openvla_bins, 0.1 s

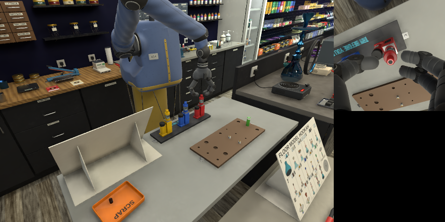R 216 -100 1158, 5 88 48, 97 -15 17, 36, tips 0 -30 159, 15 29 160, -15 29 160. Base. Camera 640, -5 -88 -48

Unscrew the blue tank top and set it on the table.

124 125 123 128 132 130 60 128 128 128 128 128 128 128 128 128 128 128 128
